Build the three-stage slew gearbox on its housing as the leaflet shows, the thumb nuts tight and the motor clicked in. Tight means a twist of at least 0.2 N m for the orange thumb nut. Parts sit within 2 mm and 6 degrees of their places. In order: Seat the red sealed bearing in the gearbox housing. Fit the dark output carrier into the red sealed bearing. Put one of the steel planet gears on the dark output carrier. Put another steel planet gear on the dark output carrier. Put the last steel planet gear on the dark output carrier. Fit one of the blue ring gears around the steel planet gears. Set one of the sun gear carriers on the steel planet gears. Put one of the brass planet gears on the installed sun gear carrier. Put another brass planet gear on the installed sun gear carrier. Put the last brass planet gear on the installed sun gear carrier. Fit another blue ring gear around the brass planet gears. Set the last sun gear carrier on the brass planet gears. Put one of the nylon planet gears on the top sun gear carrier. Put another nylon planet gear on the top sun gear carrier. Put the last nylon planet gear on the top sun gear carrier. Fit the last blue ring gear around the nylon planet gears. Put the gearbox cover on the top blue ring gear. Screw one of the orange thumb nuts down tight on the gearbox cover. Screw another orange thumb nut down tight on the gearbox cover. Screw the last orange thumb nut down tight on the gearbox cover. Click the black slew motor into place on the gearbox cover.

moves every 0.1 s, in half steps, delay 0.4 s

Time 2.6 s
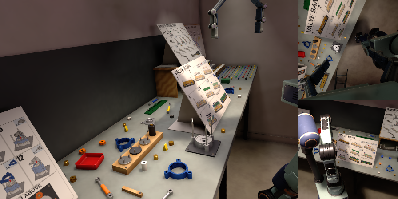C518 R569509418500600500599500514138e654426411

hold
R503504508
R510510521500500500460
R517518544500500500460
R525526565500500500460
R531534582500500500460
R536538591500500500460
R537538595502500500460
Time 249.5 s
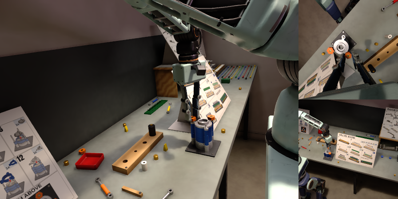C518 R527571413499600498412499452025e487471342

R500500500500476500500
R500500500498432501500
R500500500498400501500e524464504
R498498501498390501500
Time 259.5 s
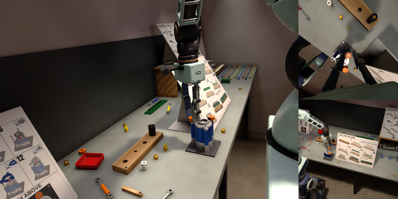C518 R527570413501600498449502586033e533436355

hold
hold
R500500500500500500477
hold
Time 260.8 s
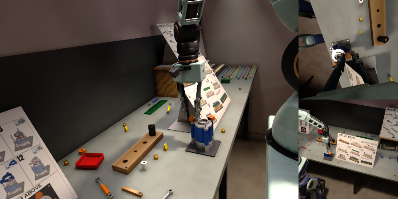C518 R527570413500600498417501555025e537435357

R500498500502608499500
R500498500502608499500
R500498500501608497500e462514484
R500498500501606497500
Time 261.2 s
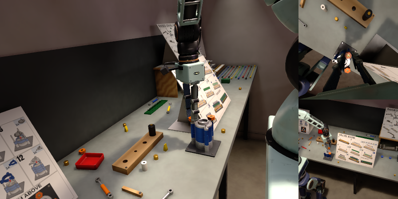C518 R527571413500600498481502598025e531436355

R502498499502606496500
R502498499503608498500e456520483
R502498499502608499500
R500498500501608497500
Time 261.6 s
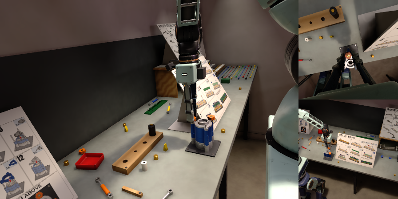C518 R527571413500600498558502581025e525439352

R500498500501606497500
R500498500501608497500e447534483
R502498499501608497500
R500498500501608497500
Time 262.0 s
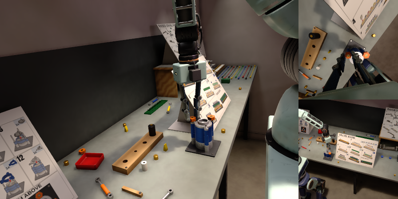C518 R527571413499600499599501514025e516443349

R500498500501608497500e453540485
R500498500502610499500
R500498500503608498500e454544486
R500498500503606498500
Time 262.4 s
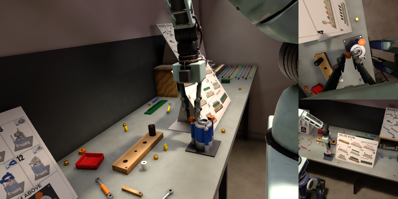C518 R527571413500600498579499438025e506449346

R500498500502608496500
R500500500502610499500e463546490
R500500500502608499500
R500500500503600498500
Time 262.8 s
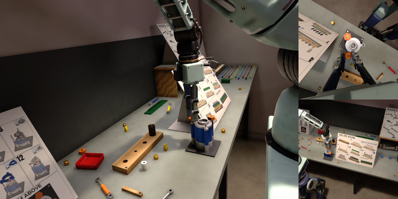C518 R527571413500600498510498401025e496458344

R500500500502564496500
hold
hold
R500500500500500500500
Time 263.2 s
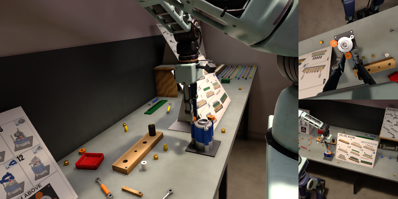C518 R527571413499600498435498424025e489467343

hold
R500500500500500500510
R500500500500500500508
hold
hold
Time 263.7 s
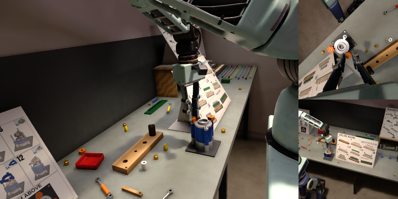C518 R527571413500600498416499445025e487470342

R502500499500492500500
R502500499500454500500e509488499
R500500500498414501500
R498498501498398501500
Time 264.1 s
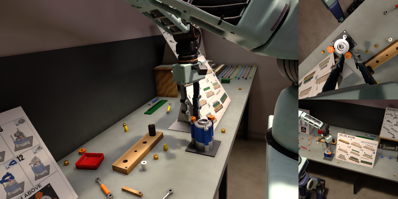C518 R527571413500600498416499445033e487470342

R501498502498394501500e531458504
R500500500498392501500
R500500500498390501500
R500498500498394501500e538460507
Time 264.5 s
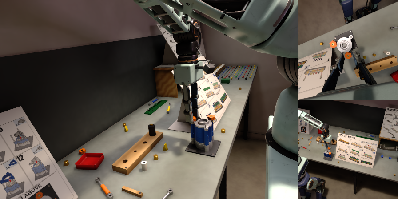C518 R527571413500600498447499415033e489467342

R500498500498392501500
R500500500498394501500
R500500500498394501500e542464511
R500500500498392501500
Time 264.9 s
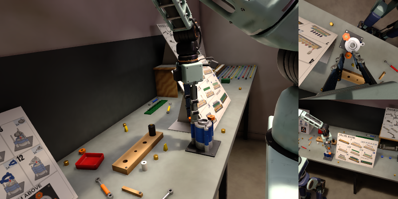C518 R527571413500600498525498403033e497457344

R500500500498394501500e542470511
R501498502498392501500
R500498500498392501500
R500500500498392501500e542476514
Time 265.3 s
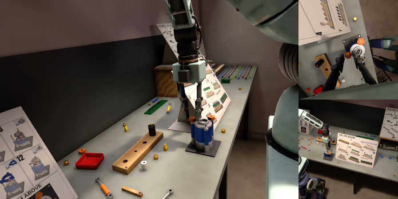C518 R527571413500600498587499450033e506449346

R500500500498392501500
R497500499498394501500
R500500500499394503500e535484511
R500500500499394503500
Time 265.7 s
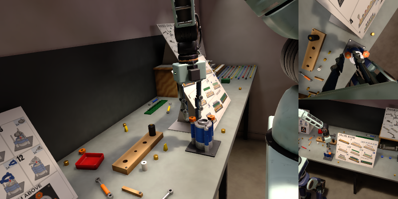C518 R527570413500600498596500530033e516443349

R500500500498394501500
R500500500500392500500
R500500500500390500500
R499500498498392501500e526494507
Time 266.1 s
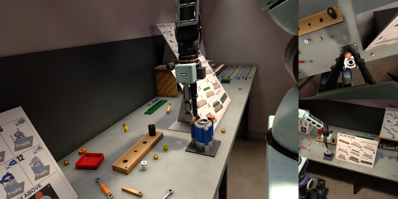C518 R528571413500600498545502589033e524439352

R500498500498394501500
R500498500499392503500
R500500500499400503500
R500500500500438500500
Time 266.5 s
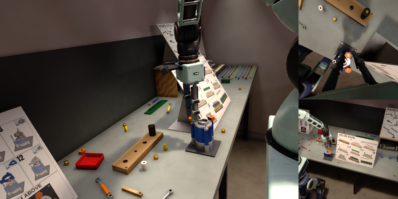C518 R528571413501600499467501594033e532436355

hold
hold
hold
R500502500500500500477
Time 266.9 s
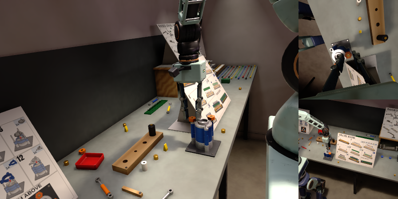C518 R528570413500600498412501547033e538435357

hold
hold
hold
R500500500500508500500
R500500500500546500500
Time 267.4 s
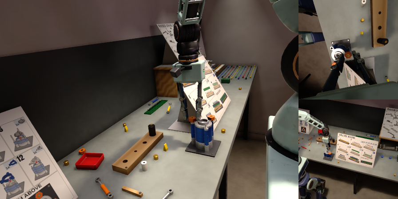C518 R527570413500600499410501543032e538435357

R500500500500586500500e476504491
R500500500500604500500
R500500500502606499500
R500500500501608497500
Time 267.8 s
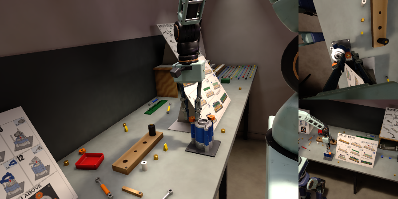C518 R528570413500600499411501545024e538435357

R500498500501608497500
R500498500502608499500e464510487
R500498500502606499500
R500498500502608499500
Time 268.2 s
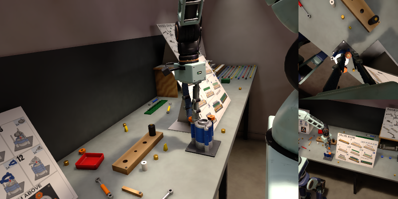C518 R527571413500600498462501592024e533436355

R500498500501608497500
R500498500501606497500e457518484
R500498500502606496500
R500498500502608496500
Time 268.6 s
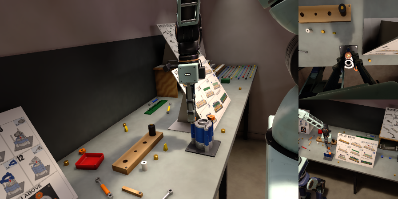C518 R527571413500600498540502592024e526438353

R500498500502608499500e454526484
R502498499502608499500
R502498499501608497500
R500498500501608497500
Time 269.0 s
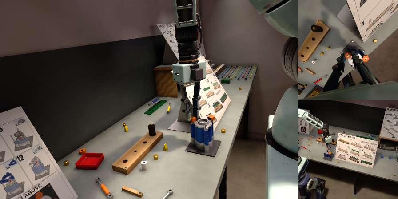C518 R527571413500600498594501534024e518442350

R500498500501606497500e450538484
R500498500501606497500
R500498500502608496500
R500498500503608498500e455544485
